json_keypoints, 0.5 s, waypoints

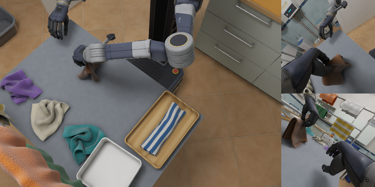R 430 -259 81, 50 30 -82, 75 32 58, 41, tips 15 19 124, 21 75 125, 4 75 125, -12 75 122, -27 77 110. L 473 -36 124, -1 -2 -100, 0 100 -2, 3, tips 17 -39 124, 20 -58 126, 4 -56 125, -13 -50 121, -28 -52 109. Base. Camera 766 494 1099, -30 -23 -93, -61 79 0
{"right": {"points": [370.8, -294.7, 178.8, 407.6, -268.8, 63.5, 453.0, -249.1, 98.4], "thumb": [15.2, 19.1, 124.0], "index": [20.9, 74.5, 125.4], "middle": [4.3, 74.7, 125.2], "ring": [-12.4, 74.6, 121.6], "little": [-27.5, 77.1, 109.5]}, "left": {"points": [473.9, -32.6, 243.7, 473.2, -24.0, 123.4, 473.2, -47.1, 124.0], "thumb": [17.0, -38.8, 123.7], "index": [20.3, -57.7, 125.8], "middle": [4.1, -55.9, 125.3], "ring": [-13.0, -49.9, 121.4], "little": [-27.5, -51.7, 109.4]}, "base": [0.0, 0.0, 0.000]}

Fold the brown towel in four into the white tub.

{"right": {"points": [370.8, -294.9, 178.6, 407.5, -269.0, 63.3, 453.1, -249.2, 98.2], "thumb": [15.2, 19.2, 124.0], "middle": [4.3, 74.9, 125.3], "ring": [-12.8, 74.4, 121.5], "little": [-27.4, 77.3, 109.5]}, "left": {"points": [473.6, -33.1, 272.3, 472.8, -25.9, 152.1, 472.8, -45.9, 152.6], "thumb": [19.6, -71.8, 106.7], "index": [19.7, -36.9, 116.8], "middle": [4.5, -46.3, 120.2], "ring": [-13.0, -49.6, 121.2]}, "base": [-0.1, 0.2, 0.000]}
